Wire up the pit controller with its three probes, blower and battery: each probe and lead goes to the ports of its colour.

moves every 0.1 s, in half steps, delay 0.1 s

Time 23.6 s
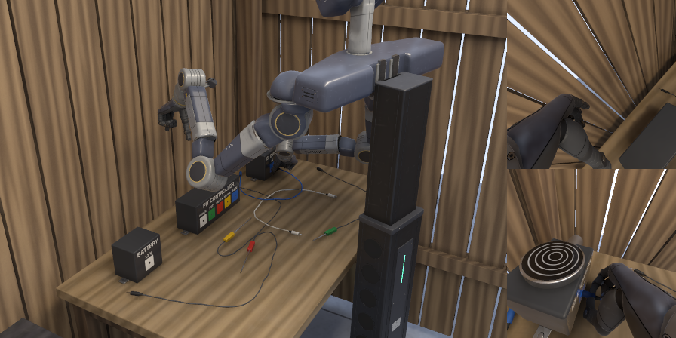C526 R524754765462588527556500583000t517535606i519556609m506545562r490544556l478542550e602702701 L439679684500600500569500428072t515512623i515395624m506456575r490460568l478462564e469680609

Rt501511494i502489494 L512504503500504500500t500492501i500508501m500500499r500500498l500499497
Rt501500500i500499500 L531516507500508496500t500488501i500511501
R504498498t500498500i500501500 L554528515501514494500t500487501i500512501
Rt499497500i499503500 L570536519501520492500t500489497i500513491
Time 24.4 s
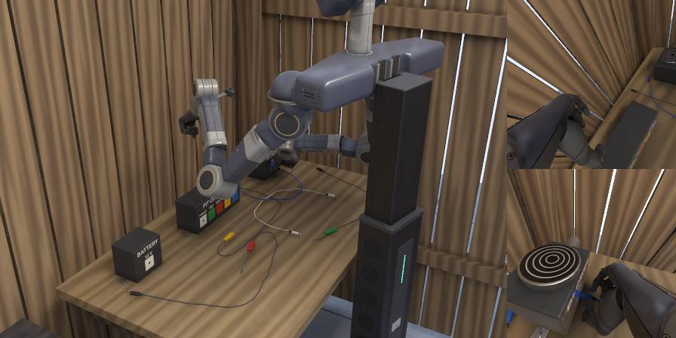C526 R526750763462588527557500582008t517530607i518561608m506545563r490543556l478541551e604703699 L458690690508600500554495416035t516489616i516421612m506457574r490460566l479461560e476688609

R542458500500472500500i500501500m500500506r500498506e541516446 L589544525501524490500t500490497i501509499
R541466506500466500500m500500506r499500504l500500502e534512442 L587544525503524490500t501490499
R537472510500464500500l500500502 L587546527503526490500t501495500i500501500
R537474510500464500500m500500503r500500502 L585548528501526490500t500498499i501506498m500500499r500500499l500500499
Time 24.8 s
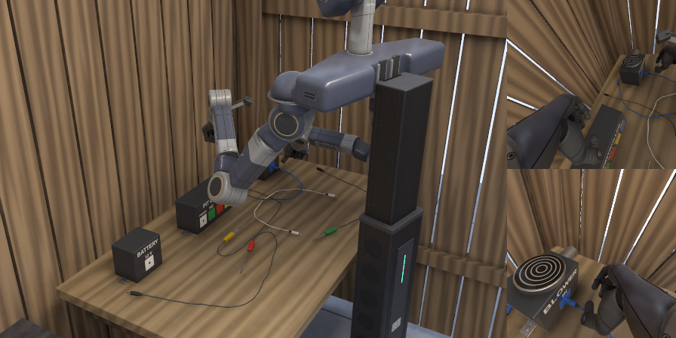C526 R534742763457588518539500592012t517528607i517566608m506544571r490541563l479539556e613706687 L478700696515599498536493407017t517476607i517432608m506457574r490460566l479461560e484694610

R537474510500464500500 L585548526501524490500t499504500i500502500m500499500r500499500l500500499
R537474510500464500500l500500502 L587544525501524490500t500499499m500500501r500500501l500501500e519512506
R539474508502464500500r500499501 L587544525501526490500t501496499i501504499m499500500r500499500l501500500
R539474508502464500500e553484525 L587546527503526490500t502486495i503513494m500500497r500500497l500499498
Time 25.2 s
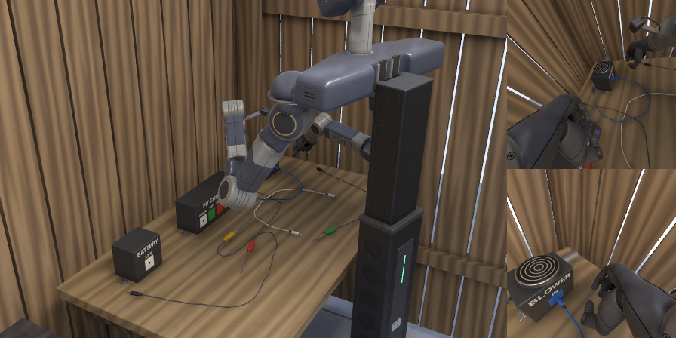C526 R543735765453588504509501600012t517528607i517566608m506544574r490541565l478539558e619706680 L500712703523597494514491401014t517475606i517434608m506456574r490460566l479461559e490697612

R537474508500464500500r500499501l501500501e564474540 L587546527503524488500t500498500i500502500m500500499r500500499l500499500
R535476507500468500500e561470542 L587546525501524490500i499495502m500500501r500501501l500500501
R527480505500474500500e550472535 L585546526501524490500m500500502r500500502
R518486502498480500500e535478529 L585544526503524490500i499496501r500500501
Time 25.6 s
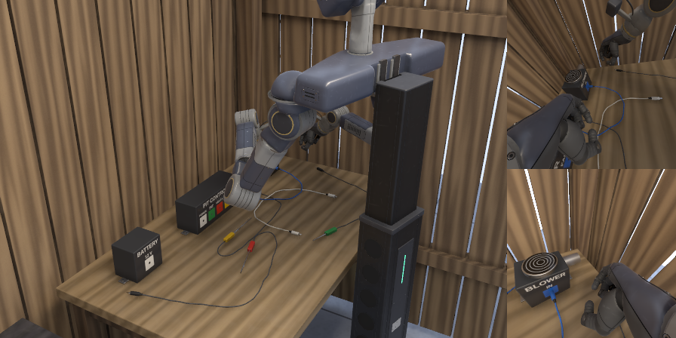C526 R550730767454588493484500599012t517528607i517566608m506544574r490540566l479539560e631700688 L519722709529595490494491401008t517470606i518437607m506457573r490460566l479461559e494698617

R510490501498486500500 L585544526503524490500
L585546526503524490500
L585546526503524490500
R500498496 L585544526503524490500
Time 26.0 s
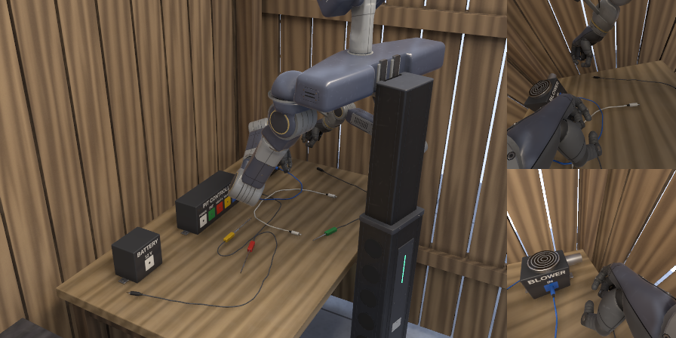C526 R552729768455588488476501597012t517528607i517566608m506544574r490540566l479539560e634698691 L536731715534593485477493403011t517471606i518435608m506456574r490460566l479461560e496697622

L583546526503524490500
L581550526503524490500
L575552525503522490500
L564554520501518492500
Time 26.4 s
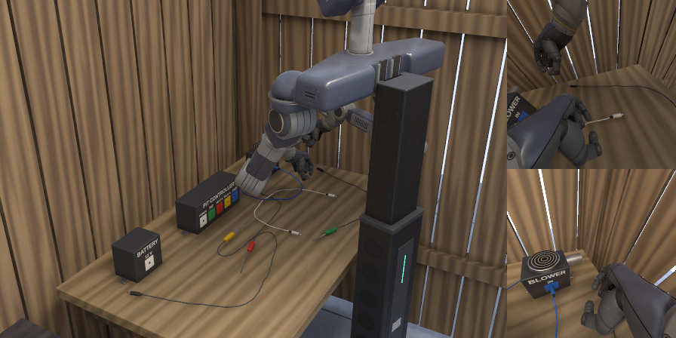C526 R552728768455588488476501597012t517528607i517566608m506544574r490540566l479539560e634698690 L555742720538590479458496409011t517471606i518435608m506456574r490460566l479461560e502694634

L552548515501514494500
L537536510503510494500
L523522506504506496500
hold
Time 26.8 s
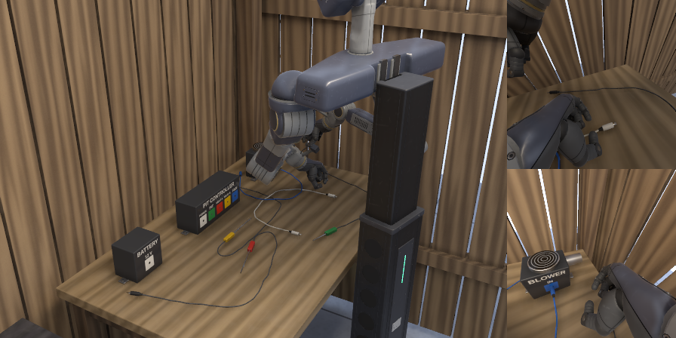C526 R552729768455588488476501597012t517528607i517566608m506544574r490540566l479539560e634698690 L567753724540588475448499415011t517471606i518435608m506456574r490460566l479461560e511691643

L502498498500500500500
hold
hold
hold
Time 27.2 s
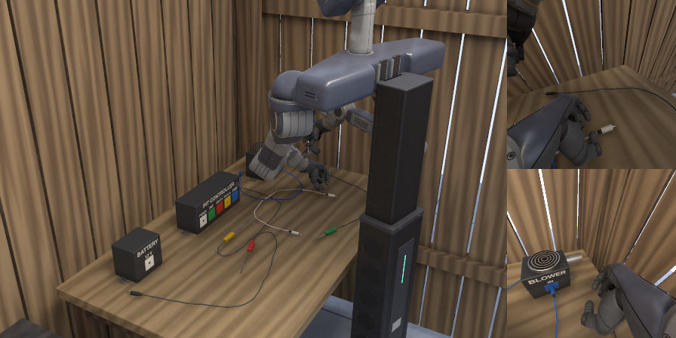C526 R552729768455588488476501597012t517528607i517566608m506544574r490540566l479539560e634698690 L569754725540588475447500415011t517471606i518435608m506456574r490460566l479461560e512690645

hold
R498498498 L500498496
hold
R500498496
hold
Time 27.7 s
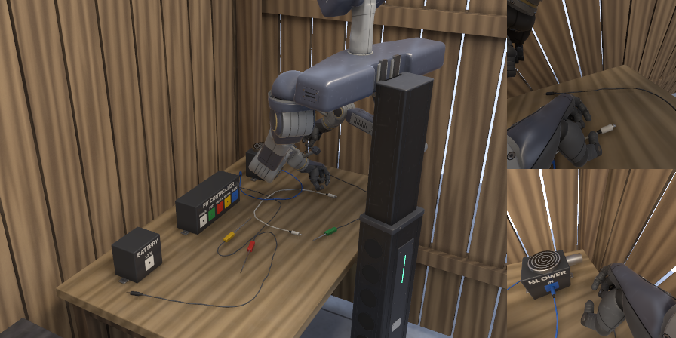C526 R552729768455588488476501597012t517528607i517566608m506544574r490540566l479539560e634698691 L569754725540588475447500415011t517471606i518435608m506456574r490460566l479461560e512690644

L500498496
L502500496
L511508489
L522518482
L522526480
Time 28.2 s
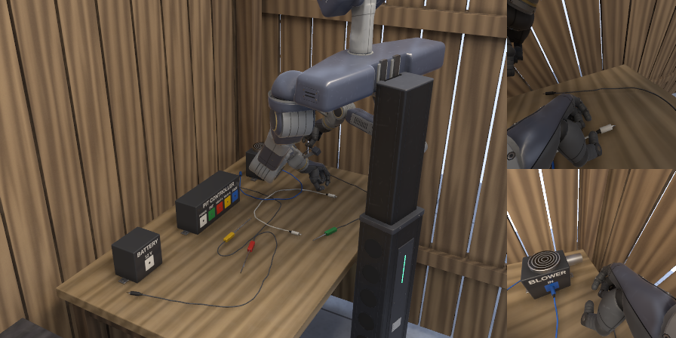C526 R552729768455588488476501597012t517528607i517566608m506544574r490540566l479539560e634699690 L570756723540588475447500415011t517471606i518435608m506456574r490460566l479461560e513691643

L519528484
L513526489
L505520493
L502510496
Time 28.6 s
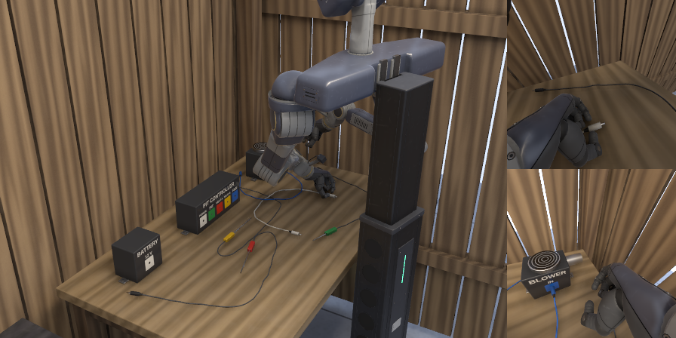C526 R552728768455588488476501597012t517528607i517566608m506544574r490540566l479539560e634699691 L574762721540588475447500415011t517471606i518435608m506456574r490460566l479461560e516692643

hold
Lt500500501
R500498498
Lt500496501i500504501
Lt500495500
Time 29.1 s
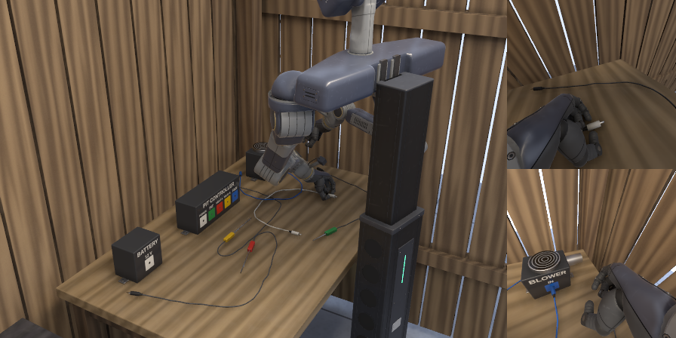C526 R552728768455588488476501597012t517528607i517566608m506544574r490540566l479539560e634698691 L574762721540588475447500415011t518472606i518435607m506456574r490460566l479461560e516692643

Li501505500
Li501506500
hold
Lt500499500i500505500
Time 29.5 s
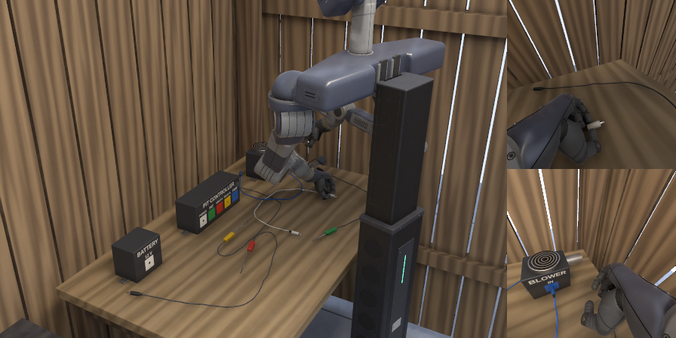C526 R552728768455588488476501597012t517528607i517566608m506544574r490540566l479539560e634698691 L574762721540588475447500415003t518467606i519441608m506456574r490460566l479461560e516692643

Li500501500
Lt500500499i500502498l500500499
Lt500497498i501504497m500500497r500500497l500500497
Lt500495497i501506496l501500497
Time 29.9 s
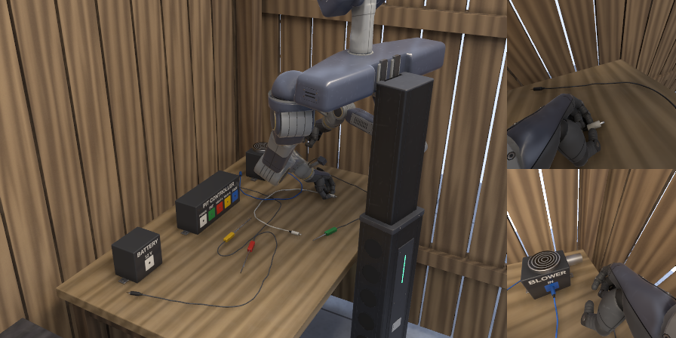C526 R552728768455588488476501597012t517528607i517566608m506544574r490540566l479539560e634698691 L574762721540588475447500415002t518467606i519443607m506456574r490460566l479461559e516692643

Lt500497499i500503499m500500497r500500497
Li500504499m500500497r500500497l501499498
Lt499500500i500502500m500500497l500500498
Lt500499499m500500497r500500497l500500498
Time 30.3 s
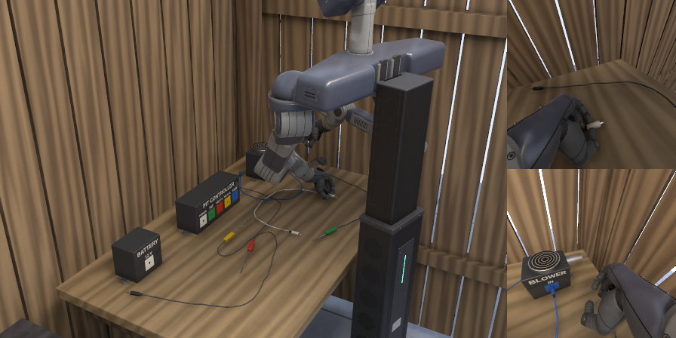C526 R552728768455588488476501597012t517528607i517566608m506544574r490540566l479539560e634698691 L574762721540588475447500415001t518465605i519444607m506456570r490460562l479460556e516692643

Lt500498499i500503499m500500497r500500497l500500498
L500496496t501496498i501504498m500500497l500499498
L497476494t500494497i501506497m500500497r500499498l500499498
L495452492500496500500t500497498i501504498m500500497r500499498l500499498e466504483
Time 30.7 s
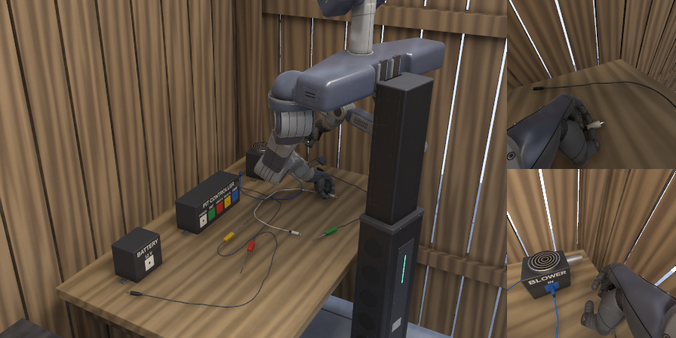C526 R552728768455588488476501597012t517528607i517566608m506544574r490540566l479539560e634699691 L574762720540588475447500415000t518465605i519443607m506456566r490460559l479460553e515693642

L482432482500488500500t500499500i501502499m500499498
L469422467500480500500t500499499i500503498r499499499l500499499
L460418458500474500500t500498499i500504498
L453424452500470500500t501497498i501505497r500499499
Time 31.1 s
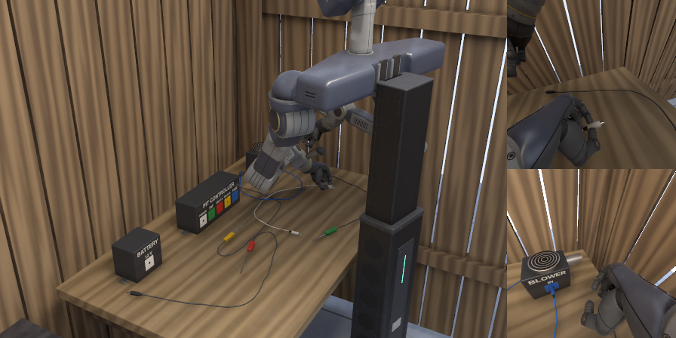C526 R552728768455588488476501597012t517528607i517566608m506544574r490540566l479539560e634698691 L569747716542588480457500410001t518465605i519443607m506455563r490459557l478459551e505698629

L449446449500466500500t500496498i501506497r500499499
L446468447498464500500t500495497i501507496
L446480447498464500500t500494497m500500499r500499499
L446482447500464500500t501494497
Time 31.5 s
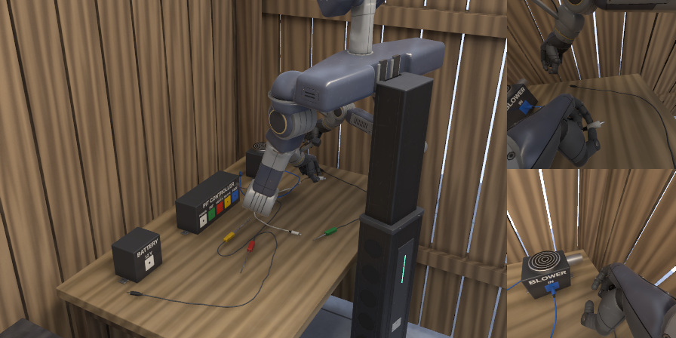C526 R552728768455588488476501597012t517528607i517566608m506544574r490540566l479539560e634698691 L559737707546588491479500402001t518465605i519444607m506455563r490458556l478458551e507704613

L446484447500464500500t501492496i502509496
L446486445498464500500
L446486445498466500500
L446486447498466502500
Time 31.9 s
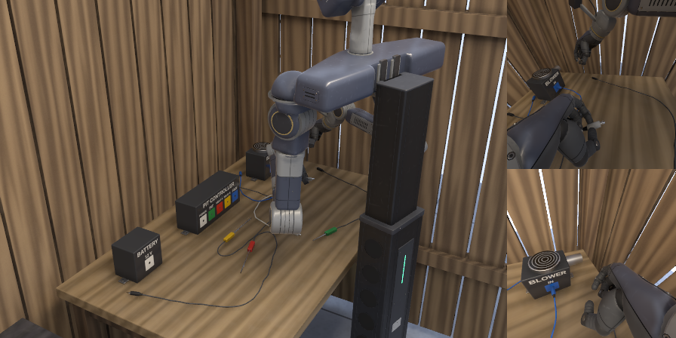C526 R552728768455588488476501597012t517528607i517566608m506544574r490540566l479539560e634698691 L546732695547588506511501401000t518465606i520444608m506455562r490457556l478458551e532708590

L446488447498464502500
L446488445498464500500
L446488445498464500500
L448488445498464502500
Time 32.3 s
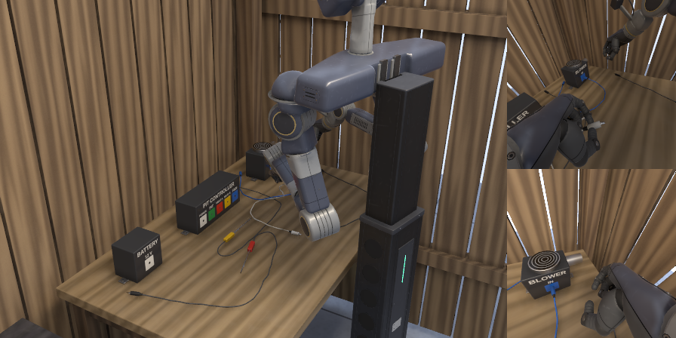C526 R552728768455588488476501597012t517528607i517566608m506544574r490540566l479539560e634698691 L535729686544588517535500406000t518465606i520444608m506455562r490457556l478458551e548704583

L448488445500464502500
L448490445500466500500e565462485
L448498445498466500500t501493497i500508496
L446506445498464500500t501492496
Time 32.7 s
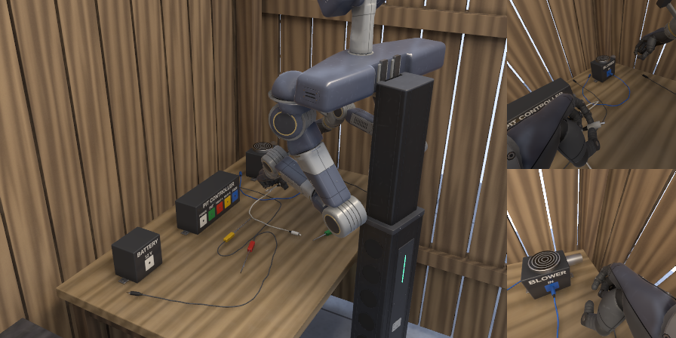C526 R552728768455588488476501597012t517528607i517566608m506544574r490540566l479539560e634698691 L523726675538588528559500419000t518465606i520444608m506455562r490457556l478458551e563696577

L446512445500464500500
L446512447500464500500t501496498i501505498
L446512447500464500500i501504498
L446512445500462502500m500500501e521478494
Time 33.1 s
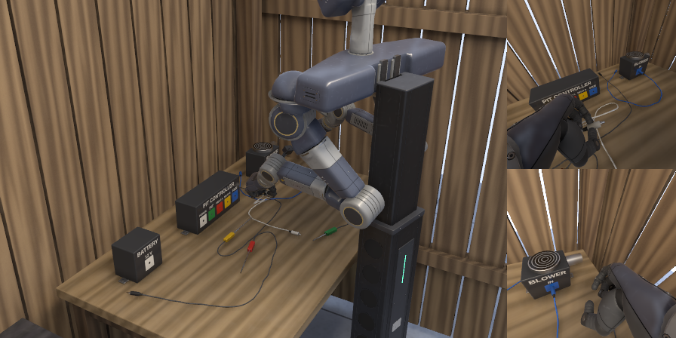C526 R552728768455588488476501597012t517528607i517566608m506544574r490540566l479539560e634698691 L509728663528588538581500441001t518465606i519444608m506455562r490457556l478458551e575687577

L446512445500462502500t501497499e513484491
L446512447500464500500t501496498i501505497e505490491
L446512447500464500500i500504498e501494492
L446512447500464500500t500496498r500500501e504496502
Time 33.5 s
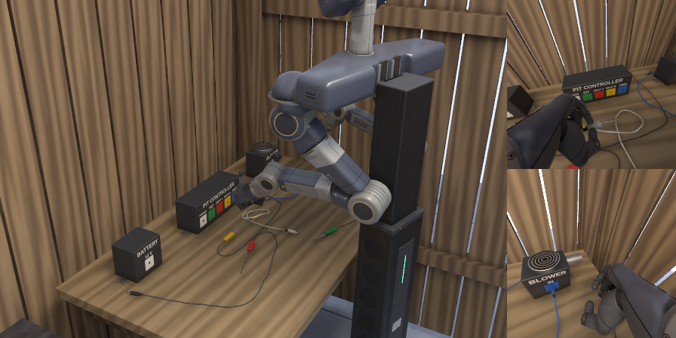C526 R552728768455588488476501597012t517528607i517566608m506544574r490540566l479539560e634698691 L496731651516588545594500467001t518465606i519444608m506455563r490457556l478458551e577684574

L446512447498464500500e505500508
L446510447498462500500e499504506
L446512447500462500500e495508507
L446512447500464500500i501505497e493510509
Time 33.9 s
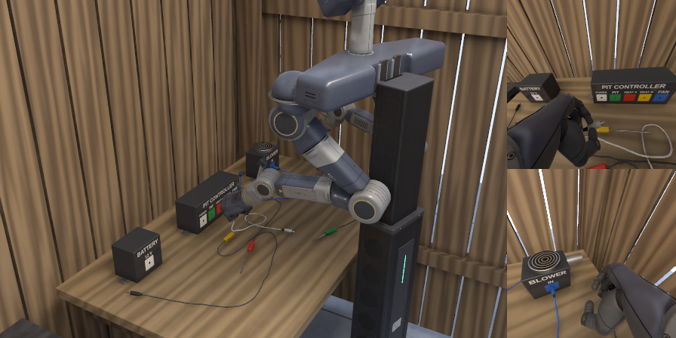C526 R552728768455588488476501597012t517528607i517566608m506544574r490540566l479539560e634698691 L484734640503588547600500495001t518465606i518444608m506455563r490457557l478458551e576685575

L446510447500464502500e489514511
L447510449498464502500e487518513
L447512449498464500500e481522516
L447512449500462500500e480524522
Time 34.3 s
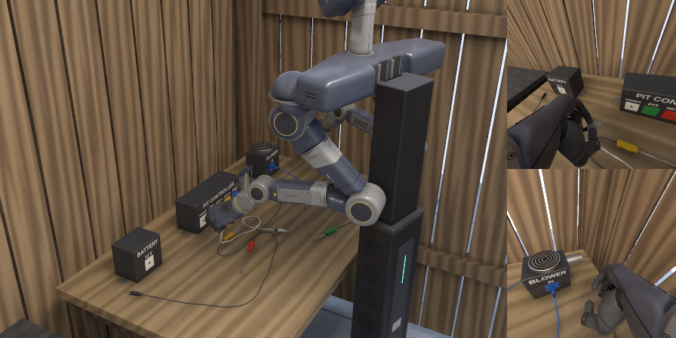C526 R552728767455588488476501597012t517528607i517566608m506544574r490540566l479539560e634698691 L471736629490588546598500522001t518465606i519444608m506455563r490457557l478458551e573689578

L446512447500462500500e476526522
L447510449500464500500t500497499e473528527
L447510449500464500500e469528529
L447512449500462500500e462528522
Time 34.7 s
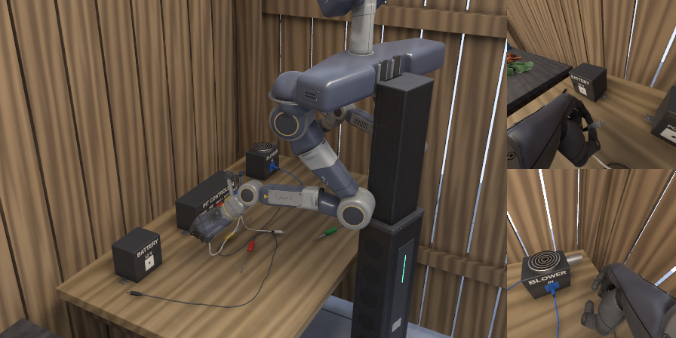C526 R552728768455588488476501597012t517528607i517566608m506544574r490540566l479539560e634698691 L459739618477588541588500548001t518466606i519444608m506455563r490457557l478458551e567695583

L447512449500462500500e458528522
L447514451500464500500
L447522451498464500500i501504498
L447532453498464500500
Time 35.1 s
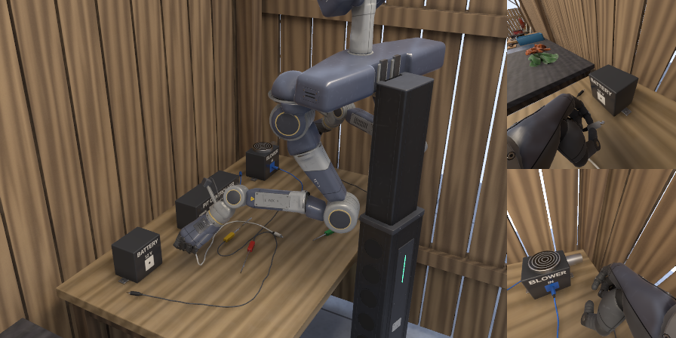C526 R552728768455588488476501597012t517528607i517566608m506544574r490540566l479539560e634698691 L446742607467588533570500571001t518466606i519444608m506455563r490457557l478458551e557701589

L448540459500468500500
L451544469500472500500t501496498i501505497
L458538486500482500500t501495498i501506497r499500499
L468526501500492500500t500494497i501507496
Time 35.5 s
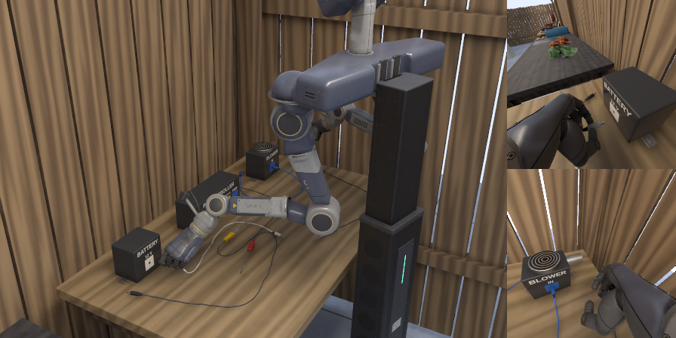C526 R552728768455588488476501597012t517528607i517566608m506544574r490540566l479539560e634698691 L435751599460588525552500585001t518466606i519444608m506455563r490457557l478458551e546706594

L482512504t500495498i501506497
Lt500496499i501504498
hold
Lt500496498
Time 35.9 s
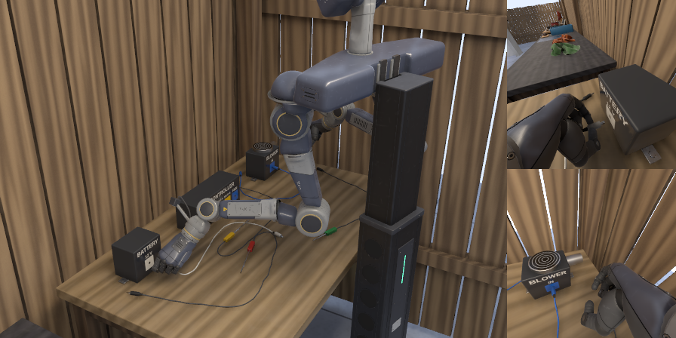C526 R552728768455588488476501597012t517528607i517566608m506544574r490540566l479539560e634698691 L431754600460588524551500586001t518466606i519444608m506455563r489458556l478458551e543707594

hold
L500500500
L496498498
L488496497498498498500
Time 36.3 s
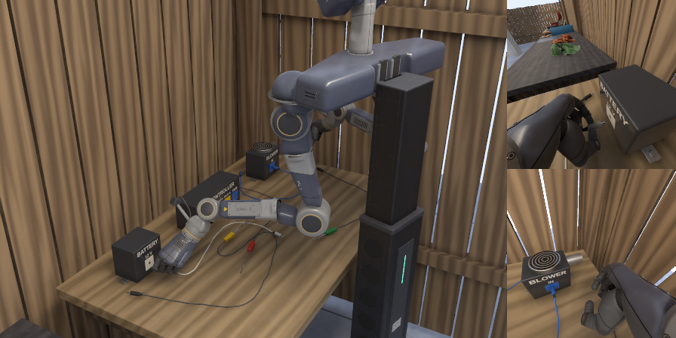C526 R552728767455588488476501597012t517528607i517566608m506544574r490540566l479539560e634698691 L431754600460588524551500586001t518466606i519444608m506455563r489458556l478458551e542707594

L482496498498496498500
L482498504
L486500505
L488498505500498500500
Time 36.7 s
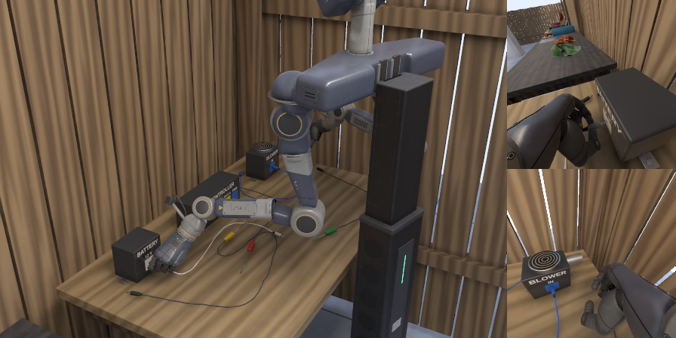C526 R552728768455588488476501597012t517528607i517566608m506544574r490540566l479539560e634698691 L428753600460589522549500587001t518466606i519444608m506455563r489458556l478458551e539707595

L492500505
Li500505497
Lt502495498i501506496
L496498500t502494497i501507496
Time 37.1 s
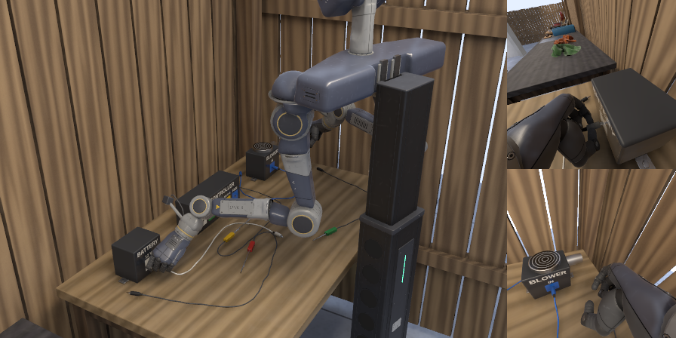C526 R552728767455588488476501597012t517528607i517566608m506544574r490540566l479539560e634698691 L427754601460589522548500588001t517465606i519444608m506455563r489458556l478458551e537708595

Lt502493497i502508496r500499500
L496498500500500500500t503486493i503513492m500500501r500500501
L494498503500500498500t504479487i505520485
L492498505t504477485i505522483
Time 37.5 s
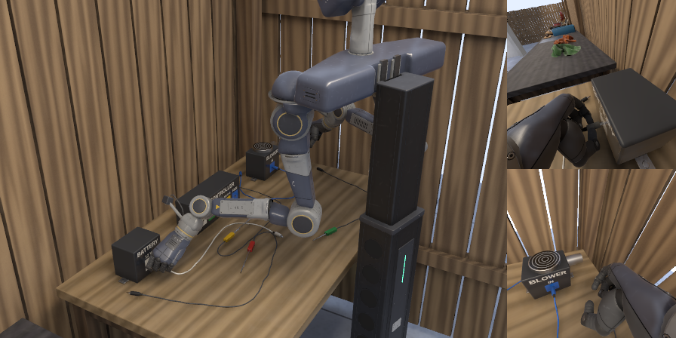C526 R552728767455588488476501597012t517528607i517566608m506544574r490540566l479539560e634698691 L426754601460589521548500588001t517465606i519444608m506455563r490457556l478458551e537708595

L490496505498500498500t504476485m500500499r500499499
L489496507498498496500i506523483
L487496509498496496500
L483494510498496498500i506523482
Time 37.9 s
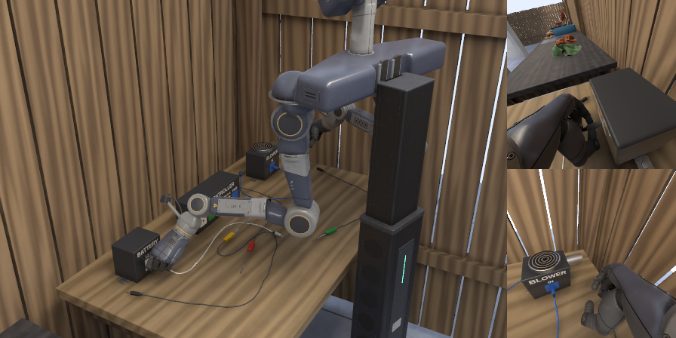C526 R552728767455588488476501597012t517528607i517566608m506544574r490540566l479539560e634698691 L426754601463591520547500588000t517464606i519444608m506455563r490457556l478458551e534708596

L483494510498498498500
L483494512500498498500
L481494514500498500500
hold
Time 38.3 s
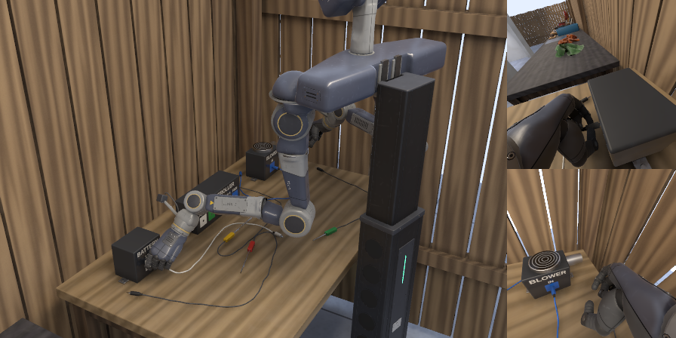C526 R552728767454588488476501597012t517528607i517566608m506544574r490540566l479539560e634698691 L425753602465592517544501590000t515464606i518444609m506455563r490457556l478458551e531708596

L487494509
hold
hold
hold
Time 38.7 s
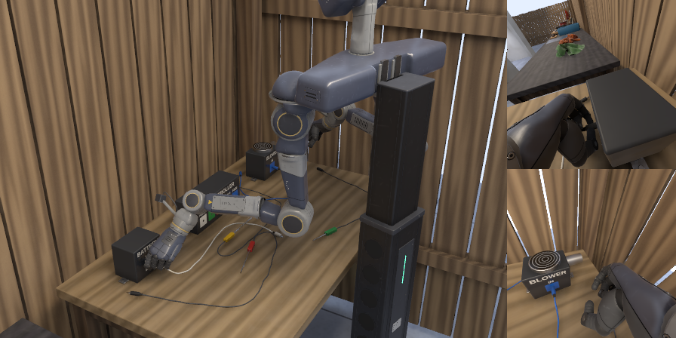C526 R552728767454588488476500597012t517528607i517566608m506544574r490540566l479539560e634698691 L425753602465592516543501590000t515464606i518444609m506455563r490457556l478458551e530708597

L492498505505506508500
L498500500510508515500
L502500498507508511500
L504500498503506506500
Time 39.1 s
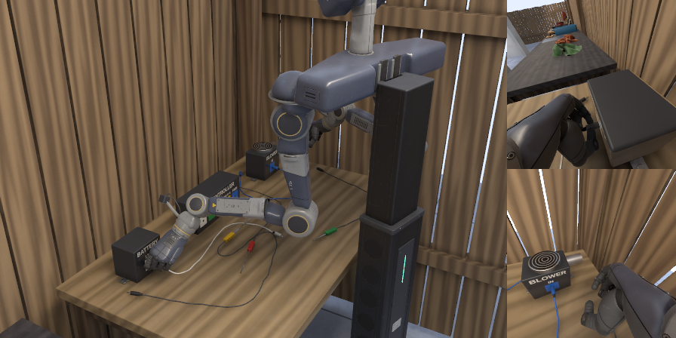C526 R552728767455588488476501597012t517528607i517566608m506544574r490540566l479539560e634698691 L425753602460589522547500588000t516464606i518444609m506455563r490457556l478458551e535708596

hold
L502498498
hold
hold
R521498486 Lt503487493i503513492
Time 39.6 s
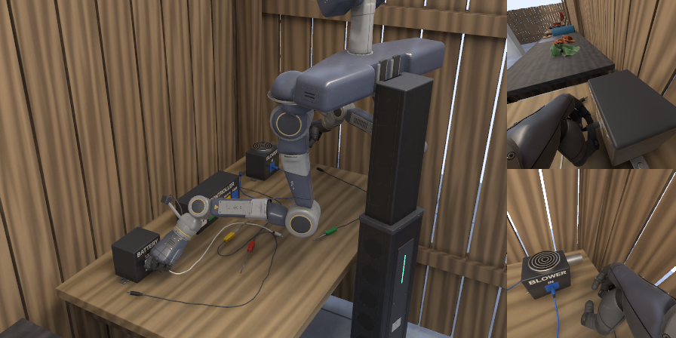C526 R552728768455588488476501597012t517528607i517566608m506544574r490540566l479539560e634698691 L425754602459588522549500587000t517464606i518444609m506455563r490457556l478458551e536708596

R538498476 Lt499500500i500501500
R534498479 Lt500502500i500499500
R521496486502500502500e529488491 Lt500503500i500497500
R515496490e584442536 Lt500504500i500496499
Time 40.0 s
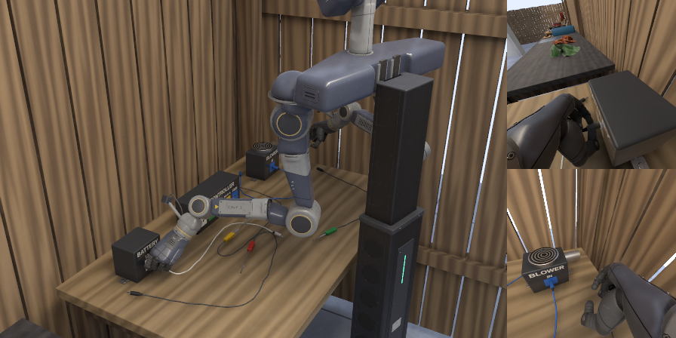C526 R558728764454588489476500597012t517528607i517566608m506544574r490540566l479539560e638698684 L425753602459588522548500587002t517466607i518443609m506455563r490457556l478458551e536708595

R517502490e596418555 L506492497t500507501i499491499m500501503r500501502l500501501
R513504491498500500500e554448533 L515472492t500507500m500500506r500502505l500500503
R506500495e513484509 L524456483t500502499i499495499m500500506r500501504l500501504
Re500498502 L530448479t501499499m500500506r500503504
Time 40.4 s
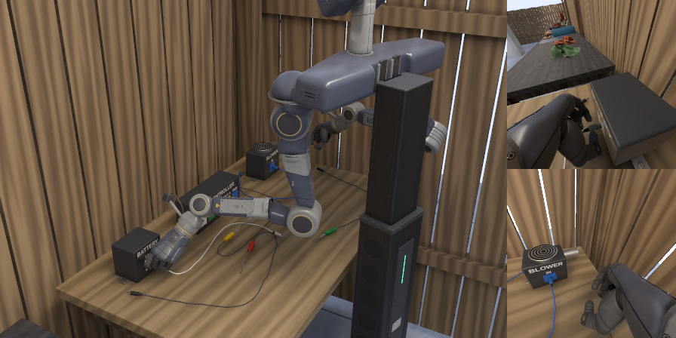C526 R560729762454588489476500597012t517528607i517566608m506544574r490540566l479539560e651687691 L427749601459588522548501587013t517474607i517434608m506456567r490458559l478459553e539707595

L530450479m500501505r500502504l501502504
L526458483i500501500m500501504
L517472488l501501503
L509488493r500500502
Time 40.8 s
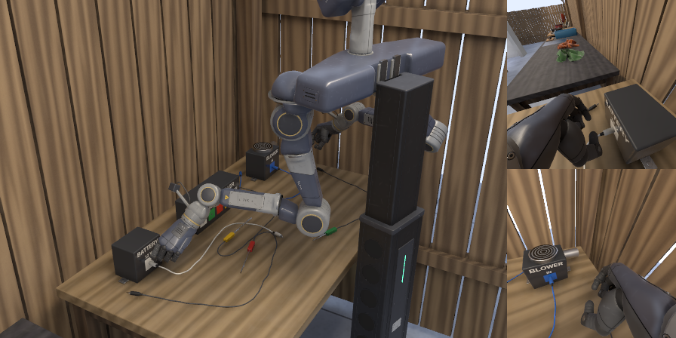C526 R560728762454588489476500597012t517528607i517566608m506544574r490540566l479539560e650687691 L433739597459588522548500588011t517472606i517434608m506457573r490460564l478461558e544706594

Ll500500502
Lr500499501
Lr500499501
hold
B500500501
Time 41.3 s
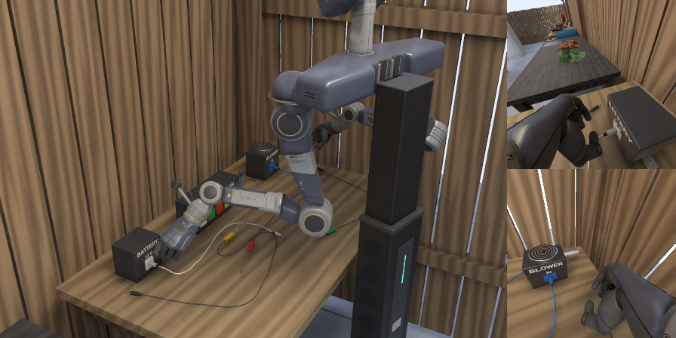C526 R560728762454588489476500597012t517528607i517566608m506544574r490540566l479539560e650687691 L434738597459588522548500588011t518472606i517434608m506457574r490460566l478461560e545706594

B498505509
B493513525
L497502494502502500500 B488522543
B484529555
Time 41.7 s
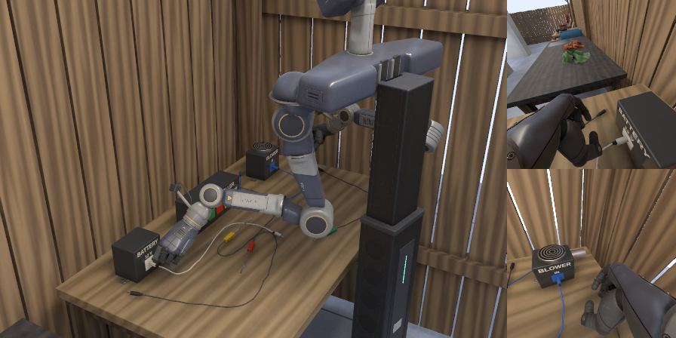C526 R552729759454588486471500596012t517528607i517566608m506544574r490540566l479539560e647687691 L434738586458588520544501590011t518472606i517434608m506457574r490460566l478461560e544706590

L497502488502500500500 B483531559
B484529555
B488523545
B492515529
